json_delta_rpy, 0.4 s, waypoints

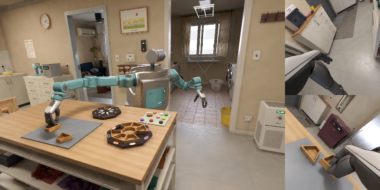R 332 -819 936, 0 -1 -100, 70 -72 1, 0, tips 15 39 124, 21 53 125, 5 52 126. L 332 387 815, -19 0 -98, -98 0 19, 96, tips 15 12 123, 21 -106 124, 4 -106 125. Base. Camera 1329 -746 1337, -85 45 -28, 47 88 -4

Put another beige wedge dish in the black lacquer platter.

{"right": {"position": {"x": 46.0, "y": 105.5, "z": 7.3}, "rotation": {"roll": 0.0, "pitch": 0.2, "yaw": 26.2}, "thumb": {"thumb_x": 1.0, "thumb_y": 11.7, "thumb_z": -4.0}, "index": {"index_x": -0.5, "index_y": -7.9, "index_z": -3.0}, "middle": {"middle_x": -0.7, "middle_y": -4.2, "middle_z": -2.6}}, "left": {"position": {"x": 0.0, "y": 0.0, "z": -0.1}}, "base": {"forward": -0.1, "left": -0.1, "turn_left": 0.0}}
